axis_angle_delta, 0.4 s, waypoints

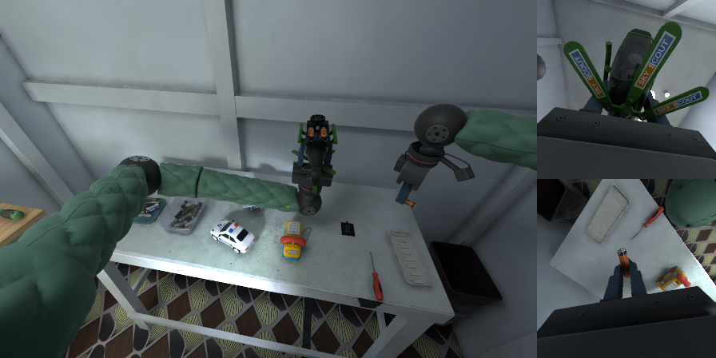R 624 -277 274, 1 -2 -100, -83 55 -3, 14. L 651 -30 397, 0 1 100, -1 100 -1, 57. Base. Head 9 39. Camera 147 10 687, 76 13 -64, 16 -99 0

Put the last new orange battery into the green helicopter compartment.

right position: 4.7 7.7 14.0; rotation: -0.02 -0.04 -1.00 25.7; gripper: 1.1
left position: 0.0 0.0 0.2; gripper: 4.7
base: 0.0 0.0 0.0
